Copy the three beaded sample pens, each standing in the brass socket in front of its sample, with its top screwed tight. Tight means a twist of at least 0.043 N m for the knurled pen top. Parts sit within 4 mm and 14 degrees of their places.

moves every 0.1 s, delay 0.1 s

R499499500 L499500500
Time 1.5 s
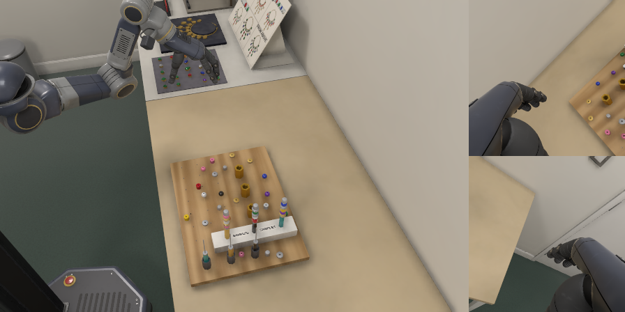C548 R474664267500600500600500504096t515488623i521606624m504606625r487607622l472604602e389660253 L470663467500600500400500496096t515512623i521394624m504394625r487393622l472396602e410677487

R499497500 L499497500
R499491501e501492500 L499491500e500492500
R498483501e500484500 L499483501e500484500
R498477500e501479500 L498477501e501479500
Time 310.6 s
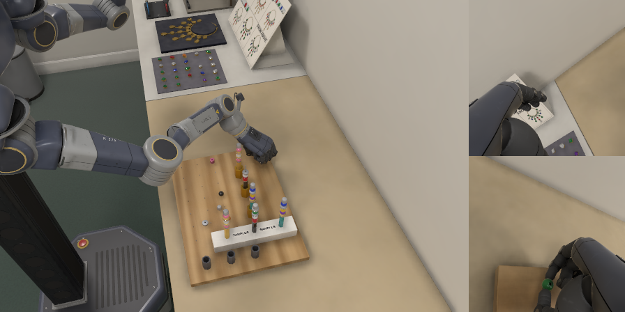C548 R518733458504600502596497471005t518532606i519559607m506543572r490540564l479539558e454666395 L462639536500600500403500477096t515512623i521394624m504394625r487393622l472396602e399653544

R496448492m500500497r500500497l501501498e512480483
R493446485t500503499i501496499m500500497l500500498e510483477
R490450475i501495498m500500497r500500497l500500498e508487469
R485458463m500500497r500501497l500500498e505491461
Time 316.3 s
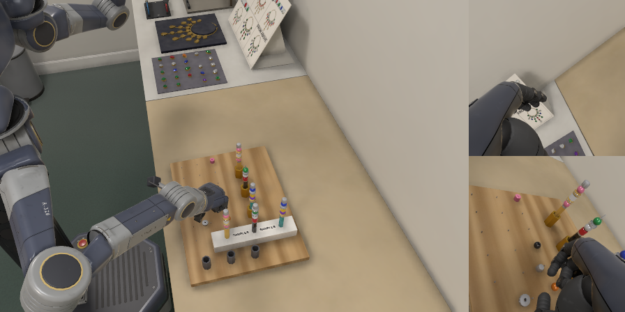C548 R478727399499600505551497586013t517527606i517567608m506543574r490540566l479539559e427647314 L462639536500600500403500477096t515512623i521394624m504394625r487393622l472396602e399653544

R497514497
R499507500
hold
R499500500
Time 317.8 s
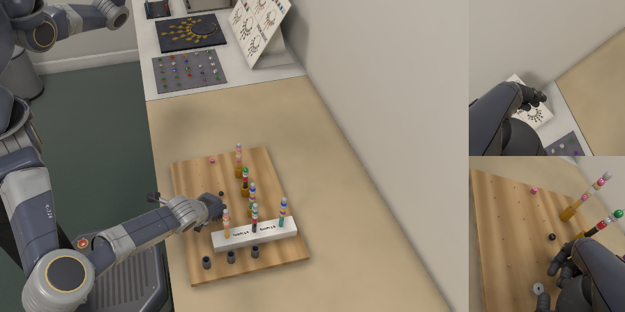C548 R477734399498600504548497588013t517527606i517567608m506543574r490540566l479539559e427650315 L462639536500600500403500477096t515512623i521394624m504394625r487393622l472396602e399653544

R499515500
R499509500
hold
hold
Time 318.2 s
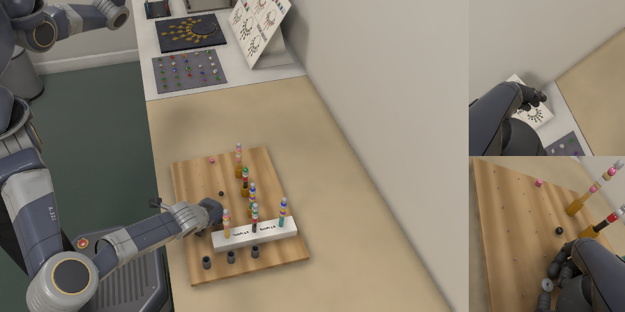C548 R477739399498600504548497588013t517527606i517567608m506543574r490540566l479539559e427654317 L462639536500600500403500477096t515512623i521394624m504394625r487393622l472396602e399653544

hold
Rt501499501
Rt501504501i501495500
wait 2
Rt500503500i500495500
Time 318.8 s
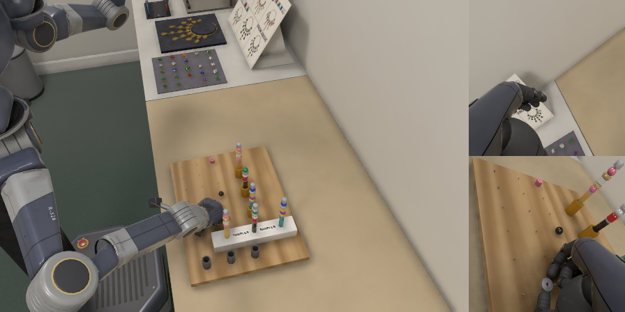C548 R477739399498600504548497588008t518530606i518563608m506543574r490540566l479539559e427654317 L462639536500600500403500477096t515512623i521394624m504394625r487393622l472396602e399653544

R499500500i500495500
R499496500t500502500
R499489500t500499499i500499499
R500480501t501502498i501498498m500500498r500500498l500501498e503485497
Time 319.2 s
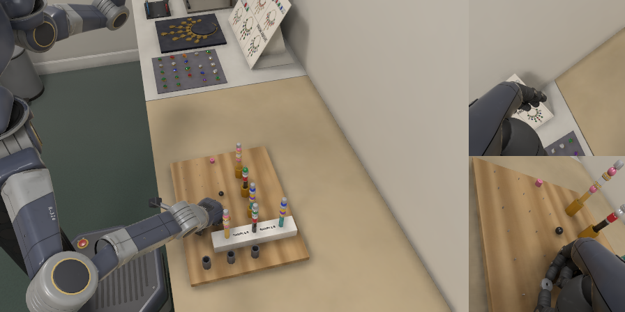C548 R477738399498600504548497588005t517531607i518559608m506543574r490540566l479539559e427653316 L462639536500600500403500477096t515512623i521394624m504394625r487393622l472396602e399653544

R502471503m500500497r500500497l501500497
R509461508t500504499i500497499m500500497
R516455515i500496499m500500497r500500497l501500498e518476506
R524456522m500500497r500500497l500500498e527477514
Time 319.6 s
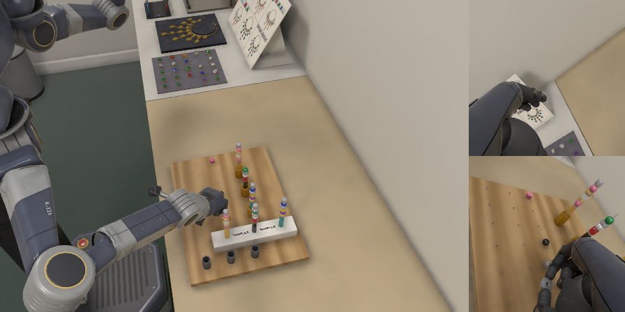C548 R480723402499600504548497588004t518532606i518560608m507543571r490540563l479539556e431643316 L461639536500600500403500477096t515512623i521394624m504394625r487393622l472396602e399653544

R531460528m500500497l500500498e531483520
R536466532m500500497r500500497l500500498e535488528
R536471532e533491530
R532476529m500500497r500501498l500501498e528493529
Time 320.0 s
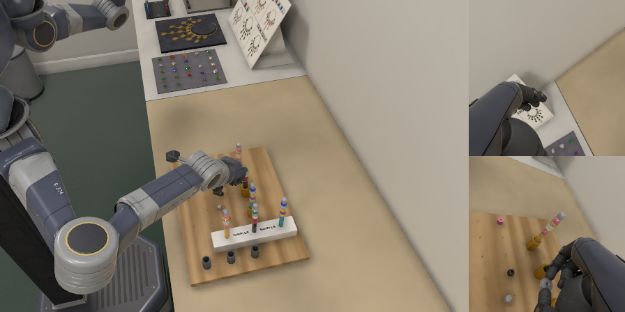C548 R495707415498600504547498588004t518533606i518560608m507543567r490540560l479539554e445636327 L462639536500600500403500477096t515512623i521394624m504394625r487393622l472396602e399653544

R526481523
R518486515
R509492508m500501499r500501499l500501499
R503496503
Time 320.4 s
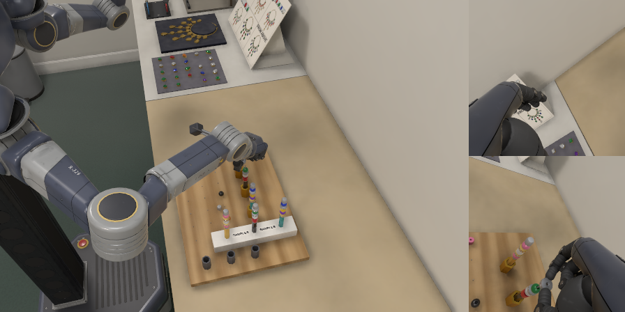C548 R505699424498600504548498588004t518533606i518560608m507543565r490541559l478540552e452635335 L462639536500600500403500477096t515512623i521394624m504394625r487393622l472396602e399653544

R500499500500501499500
hold
hold
R500505499
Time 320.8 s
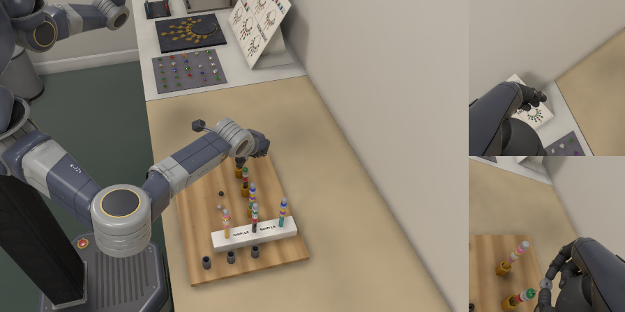C548 R506699425499600504548497588005t518533606i518560608m507544564r490542558l478541552e452635336 L462639536500600500403500477096t515512623i521394624m504394625r487393622l472396602e399653544

R500510498
R499512499
R499512499
R499510499
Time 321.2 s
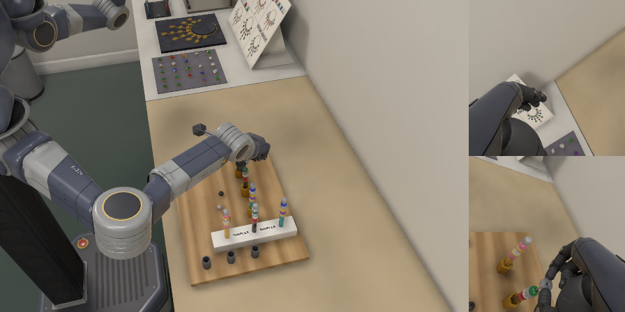C548 R506703424499600504548497588005t518533606i518560608m507544564r490542558l478541552e452637336 L462639536500600500403500477096t515512623i521394624m504394625r487393622l472396602e399653544

R499508500
R499507500
R499507499e501503502
R499504499e501501502
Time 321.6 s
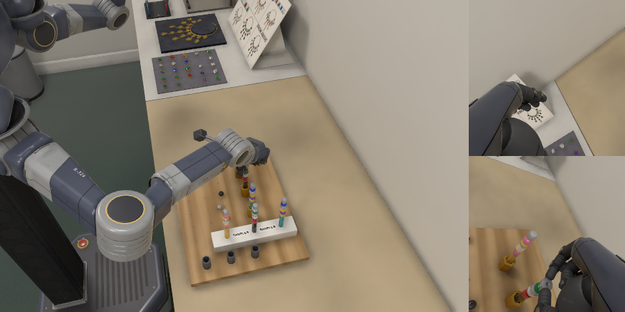C548 R506707424499600504548497588005t518533606i518560608m507544564r490542558l478541552e452640336 L462639536500600500403500477096t515512623i521394624m504394625r487393622l472396602e399653544

Re502501503
hold
hold
hold
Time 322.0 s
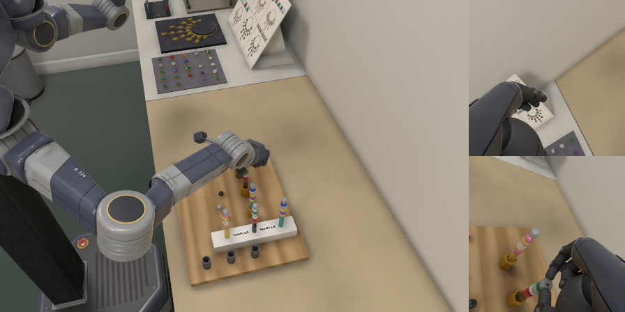C548 R506708424499600504548497588004t518533606i518560608m507544564r490542558l478541552e452640337 L462639536500600500403500477096t515512623i521394624m504394625r487393622l472396602e399653544

hold
Rt500501499i501497498
Rt500501500i500499500
Rt500499500i500501500
Rt500497500i500503500
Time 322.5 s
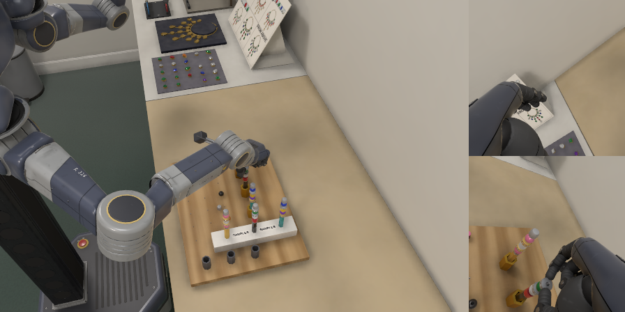C548 R506708424499600504548497588005t518533606i518560608m507544564r490542558l478541552e452640337 L462639536500600500403500477096t515512623i521394624m504394625r487393622l472396602e399653544

Rt500495501i500504500
hold
Rt500499500i499503500m500499503r500500502l500500502
Rt500500499m500500506r500499504l500499503
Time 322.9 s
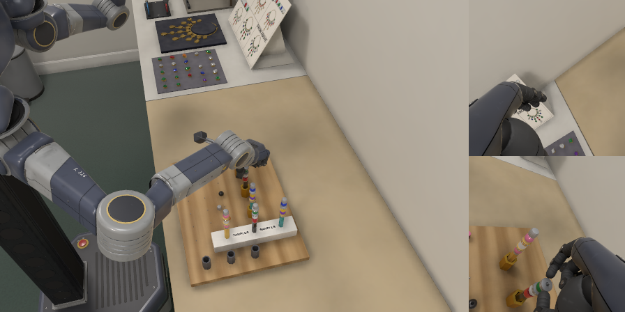C548 R506708424499600504548497588012t518528607i518564608m507544564r490542558l478541552e452640337 L462639536500600500403500477096t515512623i521394624m504394625r487393622l472396602e399653544

R499498500m500499507
R499493500m500500506l501498503
R496488498m500500504r500500502l501498503
R491486494r500500502l501499503
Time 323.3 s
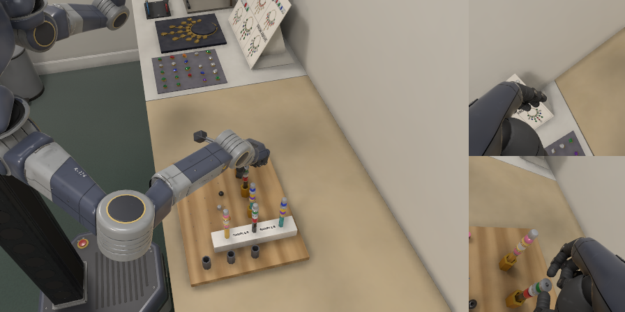C548 R506707424499600504548497588011t518528606i517566608m507543571r490541562l478540555e452639336 L462639536500600500403500477096t515512623i521394624m504394625r487393622l472396602e399653544

R483490488r500500502e491492487
R471503481r500500502e482496477
R464518477m500500501r500500502l500500501e479504477
R466534478l500500501e479514480
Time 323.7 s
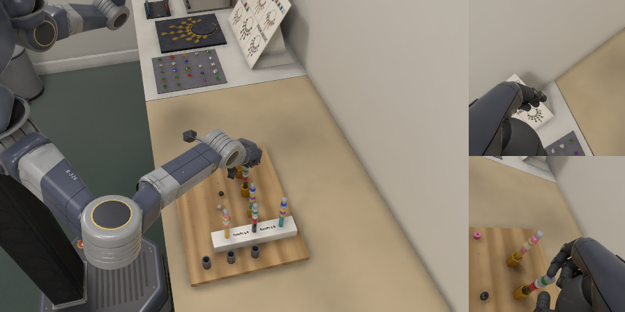C548 R499704419499600504548497588012t518528606i517566608m507544573r490541564l479539558e447636329 L462639536500600500403500477096t515512623i521394624m504394625r487393622l472396602e399653544

R474544484501499501500l500500501e484522488
R484548491r500500501e491527497
R492542496500500500500e497524503
R496529498
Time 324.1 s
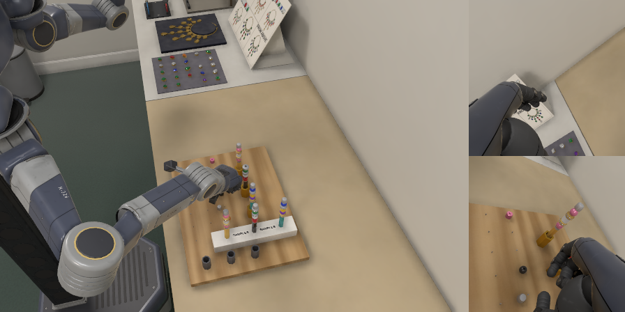C548 R487725412498600505548497588012t518528606i517566608m507543574r490541566l479538559e440647324 L462639536500600500403500477096t515512623i521394624m504394625r487393622l472396602e399653544

R499516499
R499506500
hold
hold
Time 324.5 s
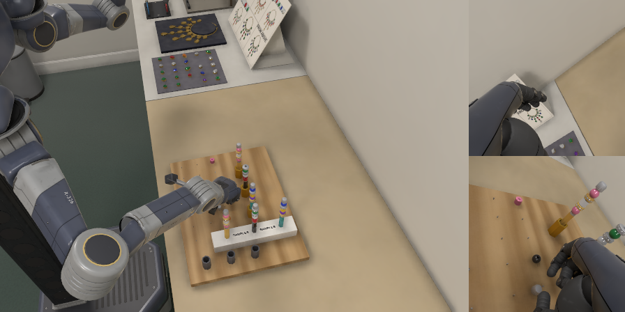C548 R487731411498600505548497588012t518528606i517566608m507543574r490541566l479539559e439650324 L462639536500600500403500477096t515512623i521394624m504394625r487393622l472396602e399653544

hold
R499508499
R499516499
R499517500
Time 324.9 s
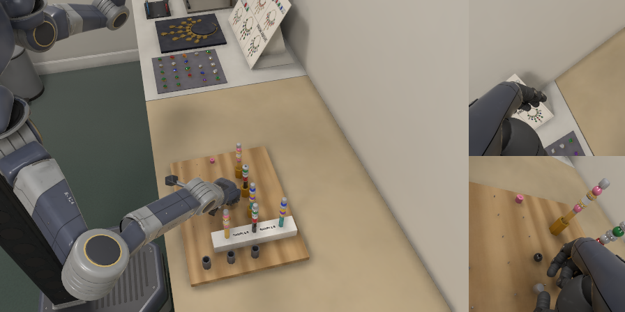C548 R487734411498600505548497588012t518528606i517566608m507543574r490541566l479539559e439651325 L462639536500600500403500477096t515512623i521394624m504394625r487393622l472396602e399653544

R499515500
R499509500
hold
hold
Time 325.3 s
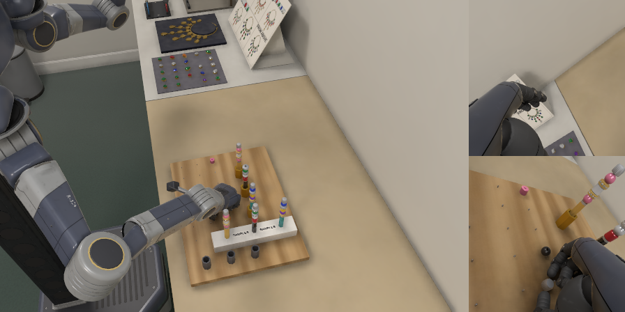C548 R487739412498600505548497588011t518528606i517566608m507543574r490541566l479539559e439656326 L462639536500600500403500477096t515512623i521394624m504394625r487393622l472396602e399653544

hold
Rt500504501i501496500
Ri501495500
hold
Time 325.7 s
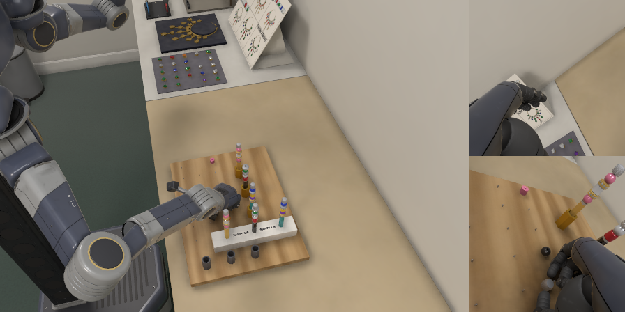C548 R487739411498600505548497588008t518530606i518563608m507543574r490541566l479539559e439656326 L462639536500600500403500477096t515512623i521394624m504394625r487393622l472396602e399653544

Rt500503500i500495500
R499500500i500495500
R499496500t500502500i501495500
R499490500t500499500i500499500e504491500
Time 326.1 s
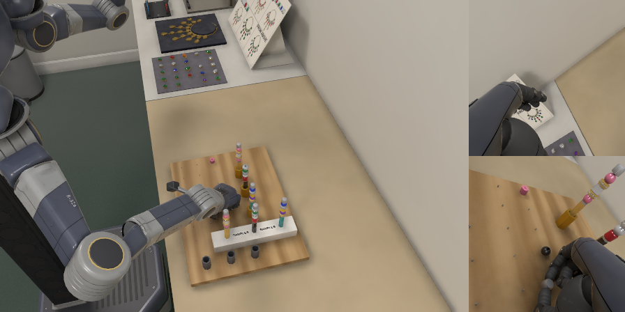C548 R487739411498600505548497588004t518532606i518558608m507543574r490541566l479539559e439655326 L462639536500600500403500477096t515512623i521394624m504394625r487393622l472396602e399653544

R499481500t500501499i500498498m500500498r500500498l500501499
R500472500500498500500t500503498i500497497m500500497r500500497l501500497
R503459502499493500500t501505498i501496498
R506450505499486500500m500500497r500500497l501501497
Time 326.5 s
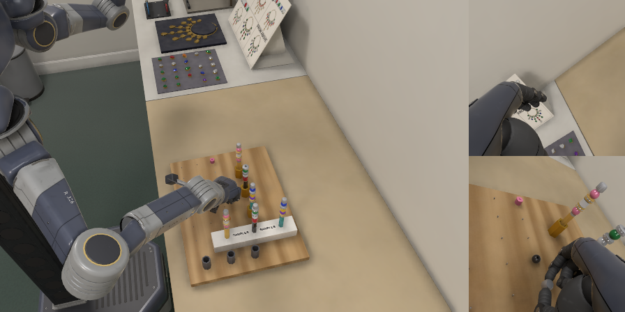C548 R487729412498600504546497589003t518533606i518558607m507544572r490541564l479539557e440650325 L462639536500600500403500477096t515512623i521394624m504394625r487393622l472396602e399653544

R510451508500475500500t500503499m500500497r500500497l500500497
R515456511500465501500m500500497e523499523
R518465514500458501500m500500497r500500497l500501498e534498538
R519474515500455501500e539496551
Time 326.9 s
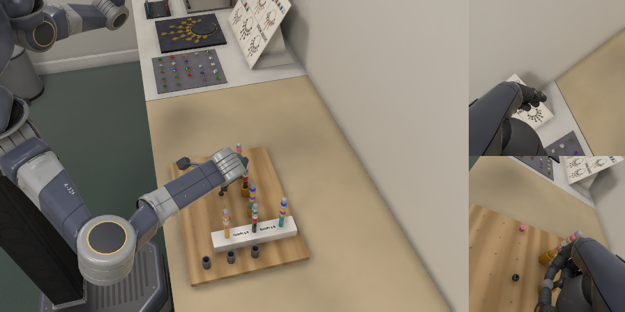C548 R493708416497600502504498600002t518534606i519558608m507544569r490540561l479539554e445646329 L462639536500600500403500477096t515512623i521394624m504394625r487393622l472396602e399653544

R518481514500456500500m500500497r500501498e539493560
R517485513500458500500e533490566
R514488511500463500500m500501498r499501499l500501499e527488568
R511492510500469500500
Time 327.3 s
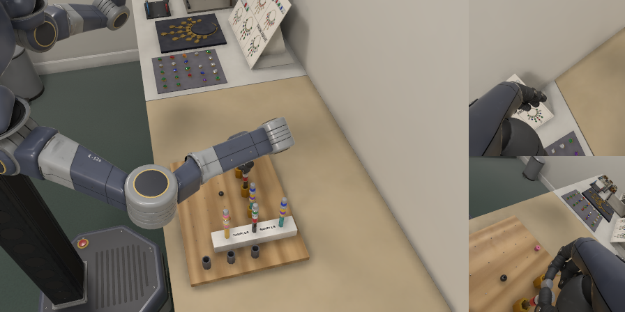C548 R501700422496600500442497581002t518534606i519558608m507544566r490541559l479540553e460643353 L462639536500600500403500477096t515512623i521394624m504394625r487393622l472396602e399653544

R509495507500475500500
R505500503499483500500
R502502501499491500500
hold
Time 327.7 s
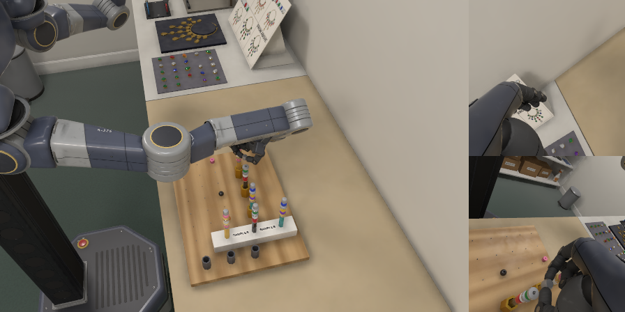C548 R505699425495600499419496558003t518534606i519558608m507545565r490542558l479541552e465640378 L462639536500600500403500477096t515512623i521394624m504394625r487393622l472396602e399653544

R499501498499499499500
hold
hold
hold
hold
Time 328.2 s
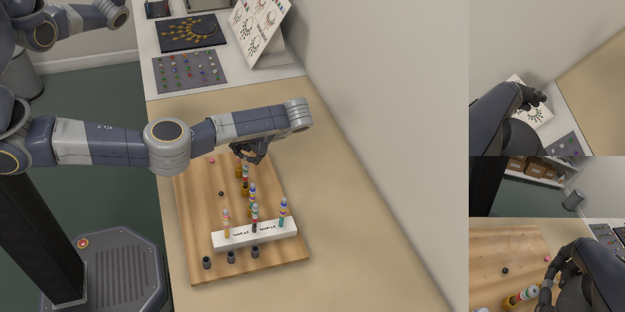C548 R505699425496600498417497556003t518534606i519558608m507545565r490542558l479541552e465640382 L462639536500600500403500477096t515512623i521394624m504394625r487393622l472396602e399653544

R497499498
hold
hold
hold
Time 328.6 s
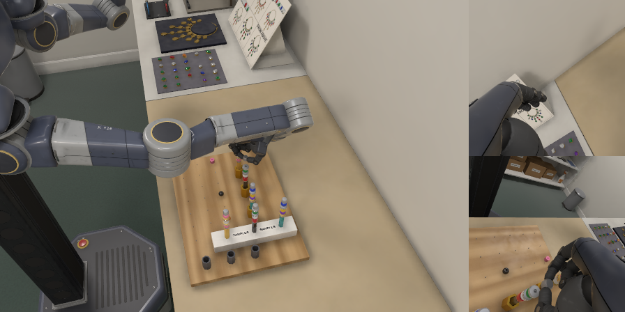C548 R505699425496600498418497557003t518534606i519558608m507545565r490542558l479541552e465640381 L462639536500600500403500477096t515512623i521394624m504394625r487393622l472396602e399653544

R498504499
R498510499501500500500
R498511499
R498510498
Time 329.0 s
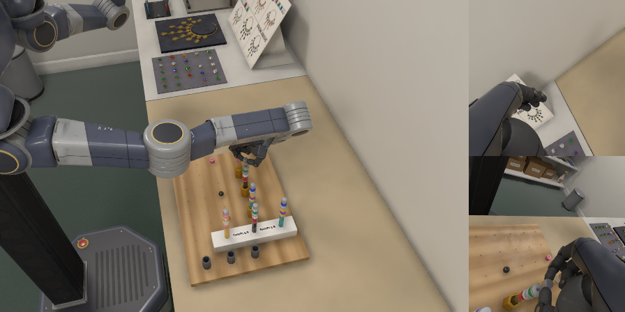C548 R505702425495600499418497557003t518534606i519558608m507545565r490542558l479541552e464641381 L462639536500600500403500477096t515512623i521394624m504394625r487393622l472396602e399653544

R498507498
R498505499
R497503499
R497502499
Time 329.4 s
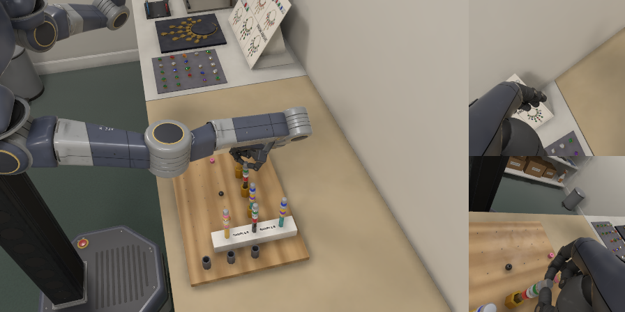C548 R506706425495600499418497557003t518534606i519558608m507545565r490542558l479541552e464643383 L462639536500600500403500477096t515512623i521394624m504394625r487393622l472396602e399653544

hold
R498501499
hold
hold
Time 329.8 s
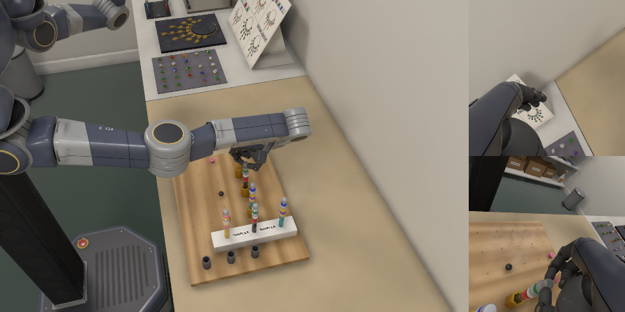C548 R505706425496600499418497557002t518534606i519558608m507545565r490542558l479541552e464643383 L462639536500600500403500477096t515512623i521394624m504394625r487393622l472396602e399653544

R498501498500513500500t501503499i500495498m500500499r500501499
R498501498500526500500l500500499e499504452
R499501497500536500500r500501498
R499501498500543500500m500500499e486507439
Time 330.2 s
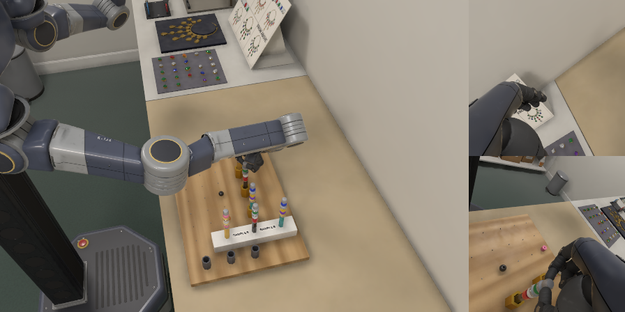C548 R505706425495600499435497576002t518534606i518558608m507545564r490542557l478541552e464644372 L462639536500600500403500477096t515512623i521394624m504394625r487393622l472396602e399653544

R499501498501547500500
R499501498501551500500e478501445
R499501499501549500500
R498501499501543500500e487479470
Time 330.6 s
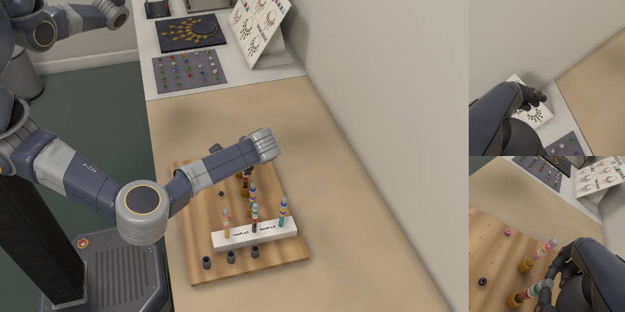C548 R506706425496600503510498599002t518534606i518558608m507545563r490543556l478541551e455644342 L461639536500600500403500477096t515512623i521394624m504394625r487393622l472396602e399653544

R498501499501538500500
R499501499501531500500e498466493 Le500500500
R498501499501524500500
R498501499500520500500
